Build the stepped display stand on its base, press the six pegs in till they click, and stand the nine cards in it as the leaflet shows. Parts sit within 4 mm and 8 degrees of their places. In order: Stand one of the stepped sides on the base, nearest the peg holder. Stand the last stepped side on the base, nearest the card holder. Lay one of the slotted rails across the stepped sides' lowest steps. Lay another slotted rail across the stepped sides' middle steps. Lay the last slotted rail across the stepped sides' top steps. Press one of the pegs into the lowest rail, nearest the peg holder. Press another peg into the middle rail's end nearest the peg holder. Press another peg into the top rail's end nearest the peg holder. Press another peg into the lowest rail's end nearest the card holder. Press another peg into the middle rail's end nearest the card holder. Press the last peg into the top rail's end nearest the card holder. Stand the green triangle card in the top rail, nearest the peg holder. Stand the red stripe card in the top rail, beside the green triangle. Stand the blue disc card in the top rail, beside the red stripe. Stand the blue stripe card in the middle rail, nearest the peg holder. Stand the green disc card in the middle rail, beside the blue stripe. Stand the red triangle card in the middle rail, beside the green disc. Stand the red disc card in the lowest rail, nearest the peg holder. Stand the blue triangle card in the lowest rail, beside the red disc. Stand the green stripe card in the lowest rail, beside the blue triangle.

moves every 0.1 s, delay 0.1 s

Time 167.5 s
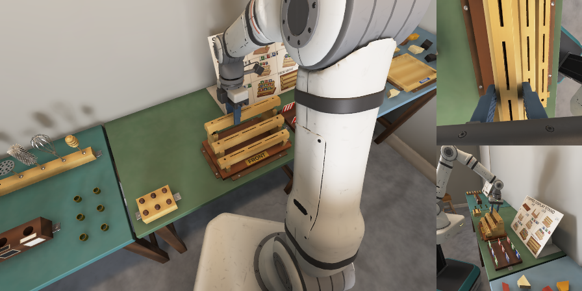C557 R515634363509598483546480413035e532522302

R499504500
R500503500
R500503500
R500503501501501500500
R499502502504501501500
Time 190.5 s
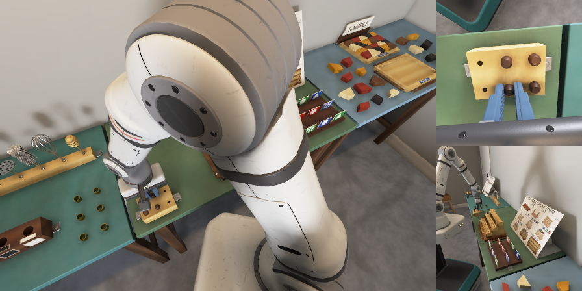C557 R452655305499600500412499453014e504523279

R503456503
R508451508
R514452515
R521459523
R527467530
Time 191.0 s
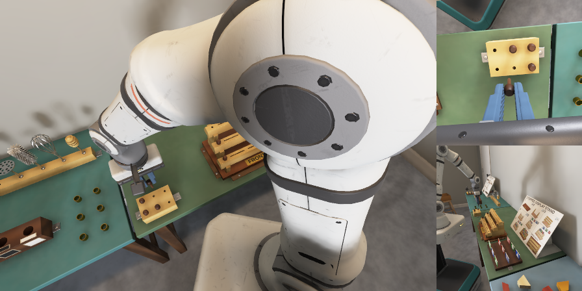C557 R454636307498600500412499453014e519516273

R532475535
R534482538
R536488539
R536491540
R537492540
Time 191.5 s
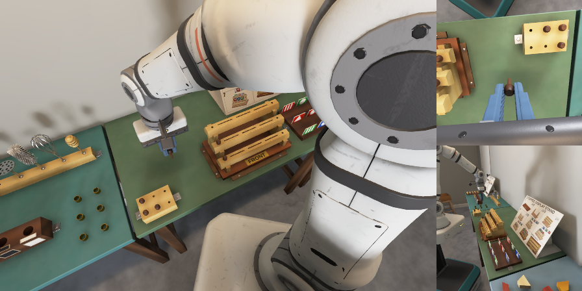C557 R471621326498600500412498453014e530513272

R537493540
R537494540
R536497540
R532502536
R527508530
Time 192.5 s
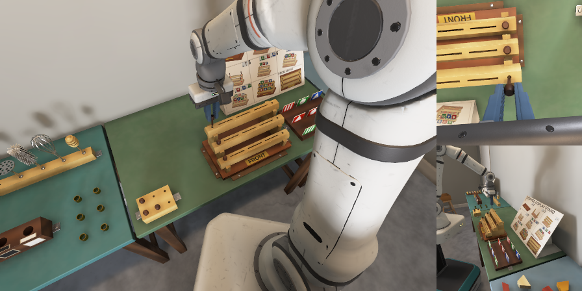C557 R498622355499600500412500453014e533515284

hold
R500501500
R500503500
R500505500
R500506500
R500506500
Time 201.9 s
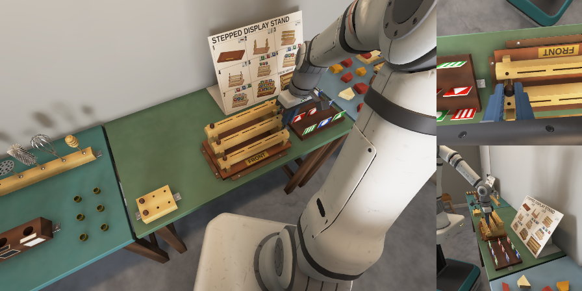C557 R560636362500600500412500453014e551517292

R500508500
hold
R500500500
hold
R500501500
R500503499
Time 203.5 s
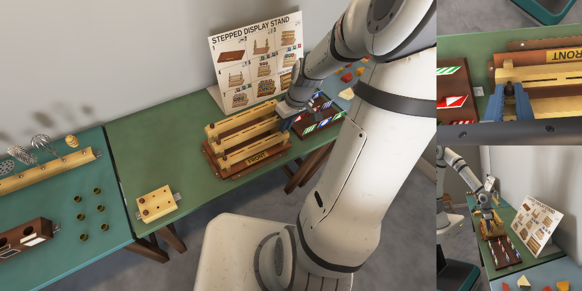C557 R561646363500600501412500453014e552520299

R500507500
R500507500
R500508500
R500510500
R500511500
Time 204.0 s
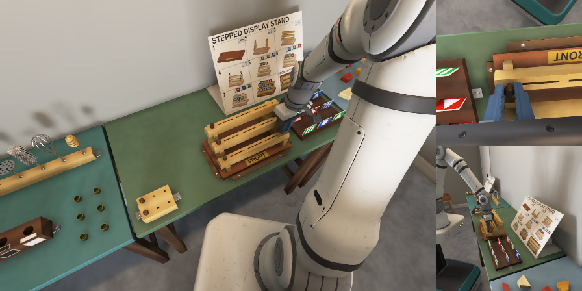C557 R560648363500600501412500453014e552521300

R500511500
R500508500
hold
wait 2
R500501500500500500512
R500500500
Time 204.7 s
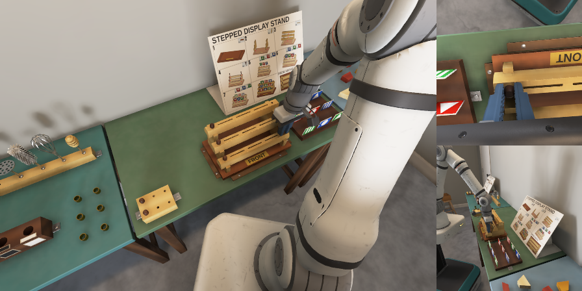C557 R560650363500600501412500453014e552522302

hold
hold
hold
R499490499
R495481497
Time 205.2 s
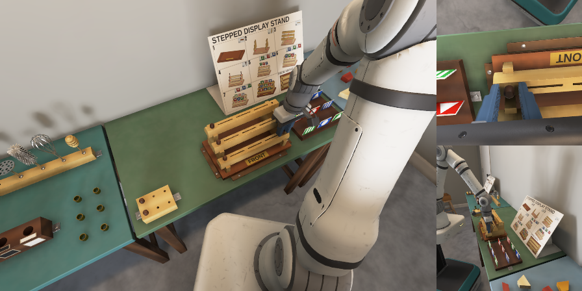C557 R560651363500600501412500453026e552522302

R481478490
R466484482
R455490476
R452495474
R451498474
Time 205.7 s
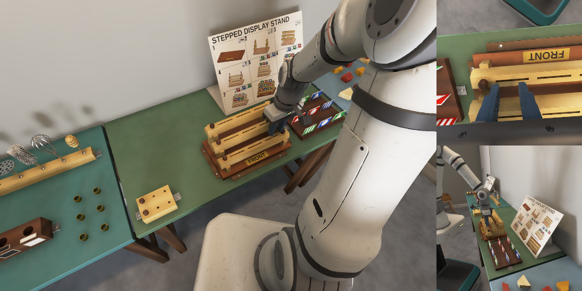C557 R548642356500600501412501453026e547517291

R450500474
R450501474
R450502474
R450501474
R449501473
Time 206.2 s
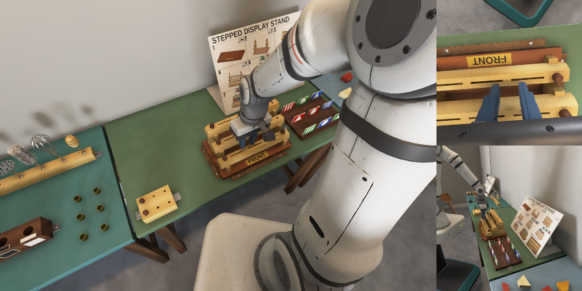C557 R523642343500600501412501453026e539514283

R450501473
R450501474
R450501474
R449502474
R449502474
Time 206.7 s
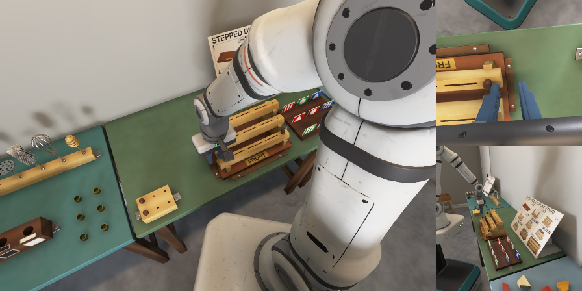C557 R497643329500600501412501453026e532514278

R450501474
R450501474
R449501474
R449502474
R450504474
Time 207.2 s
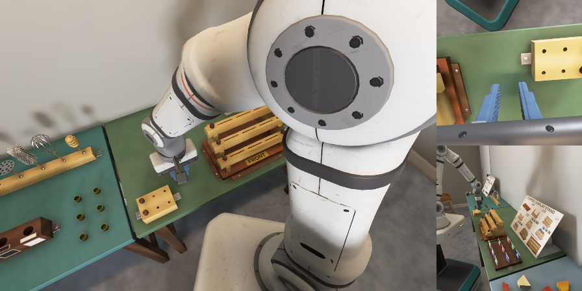C557 R472643315500600501412500453026e521516277

R450508474
R452512476
R461519480
R472525486
R485525493
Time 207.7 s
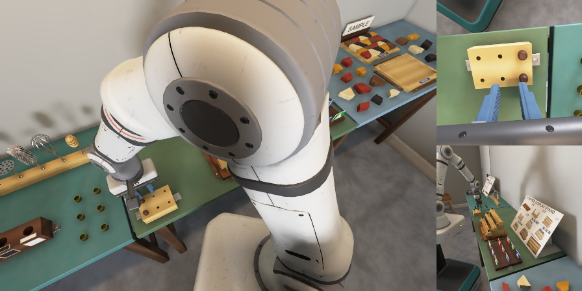C557 R448648303500600501412500453026e506521276

R494520498
R500511500
hold
hold
hold
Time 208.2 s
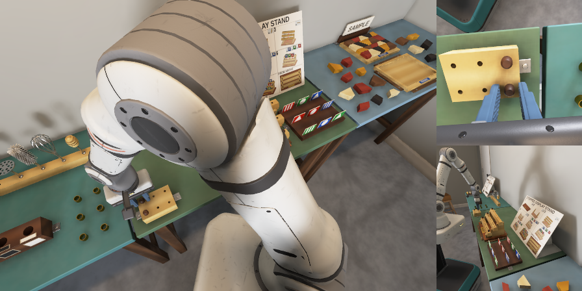C557 R444656301499600500412499453026e498526278

R500500500500500500474
hold
hold
hold
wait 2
R500494500
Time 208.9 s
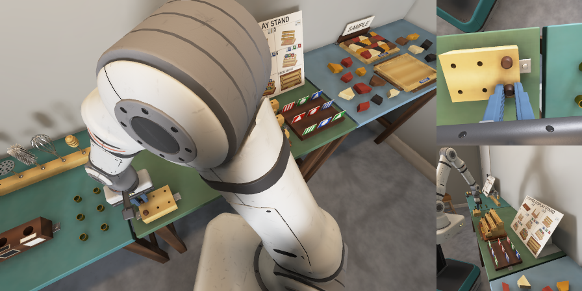C557 R444656301499600500412499453014e498525278

R500484500
R501471500
R502458501
R508452505
R518452512
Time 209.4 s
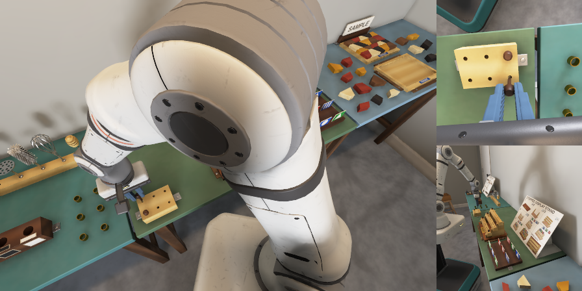C557 R445646301499600500412499453014e506521275

R529460519
R537470524
R543481527
R546489529
R548495531
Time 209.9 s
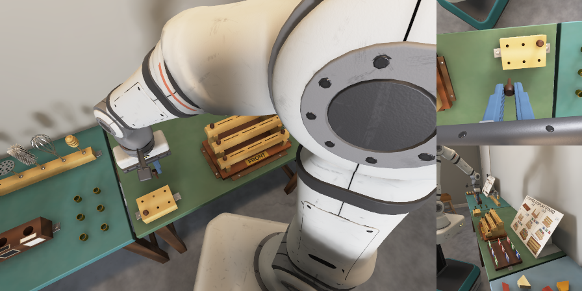C557 R462627312499600500412499453014e524514271

R548498531
R548499531
R548499531
R548500531
R548500531
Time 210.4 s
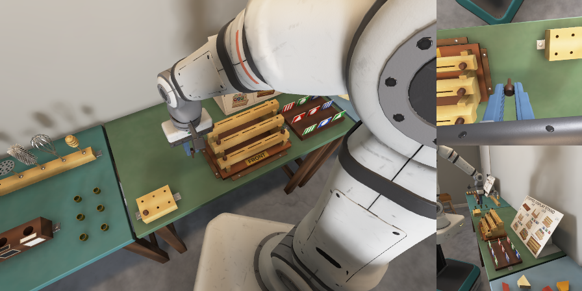C557 R487625328499600500412499453014e535512270

R548500531
R549499531
R549499531
R548500531
R548500531
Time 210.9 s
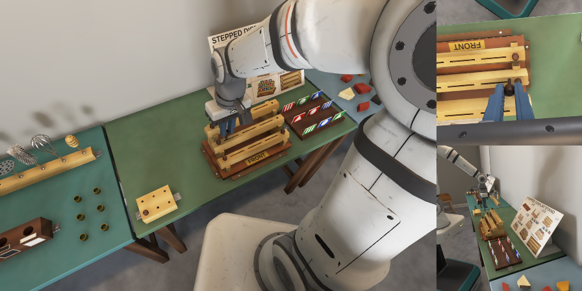C557 R509625342499600500412499453014e539512273

R548500532
R548499532
R548500531
R548501531
R549503531
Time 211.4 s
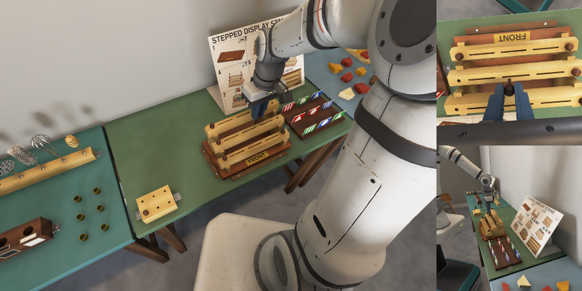C557 R533624358499600501412499453014e543514281

R545506530
R540510526
R528514519
R515517511
R505514504
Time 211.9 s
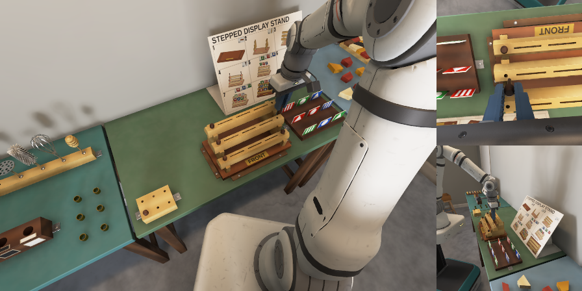C557 R554629372500600501412500453014e549518294

hold
hold
hold
R500502500
R500504500
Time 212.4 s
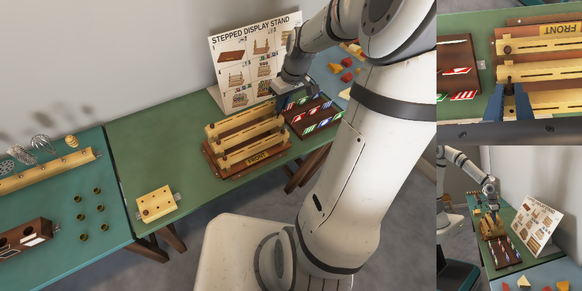C557 R555631373500600501412501453014e549519297

R500505500
R499506500
R500506499
R500506499
R500506500
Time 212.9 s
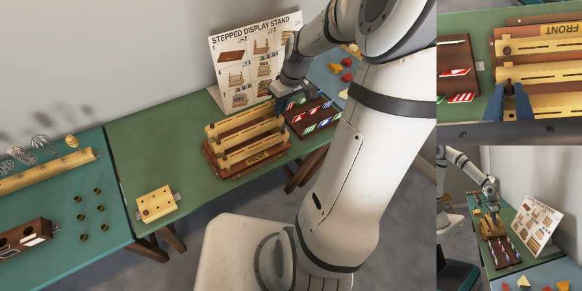C557 R555634373500600501412500453014e549520298

R500506500
R500506500
R500505500
R500507500
R500508500
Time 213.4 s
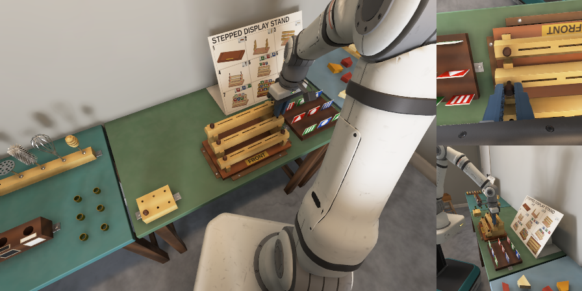C557 R555637373500600501412500453014e550520300

R500507500
R500507500
R500509500
R500510500
R500511500
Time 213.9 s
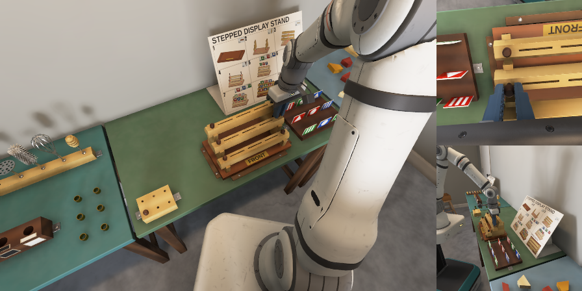C557 R555639373500600501412501453014e550521301

R500512500
R500509500
R500506500
hold
hold
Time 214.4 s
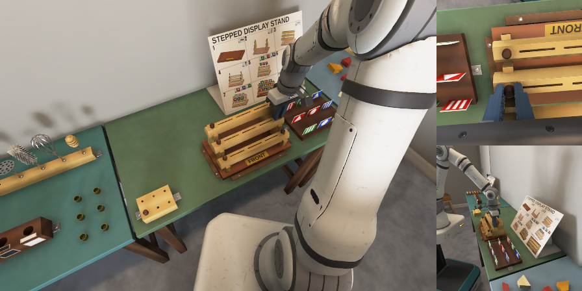C557 R555642373500600501412501453014e550522303

hold
hold
R500504500
R500505500
R500506500
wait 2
R500503500500500500512
R500500500
hold
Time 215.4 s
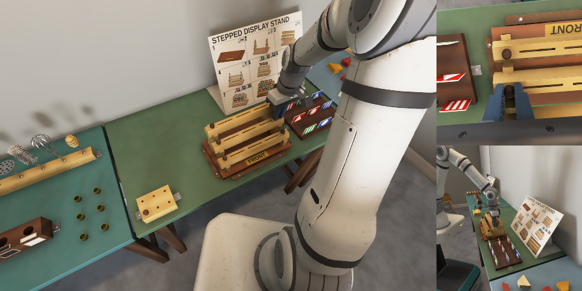C557 R555642373500600501412500453014e550522303

hold
hold
hold
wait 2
R499490499
R495480496
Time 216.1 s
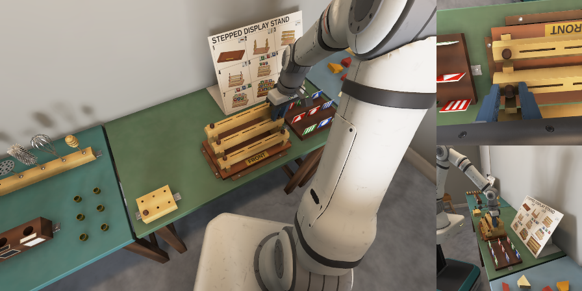C557 R555642373500600501412500453026e550522303

R481478486
R467485475
R457492468
R455497465
R454500465
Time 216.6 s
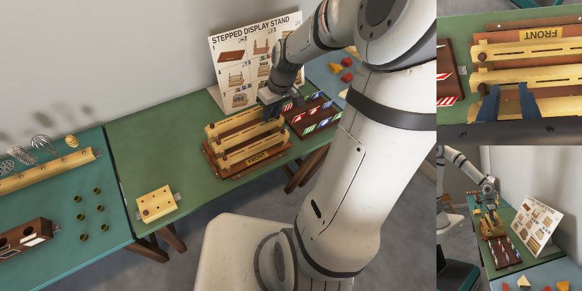C557 R543634364500600501412501453026e545517291

R454502465
R453502465
R453503464
R453503465
R454503465499500501500
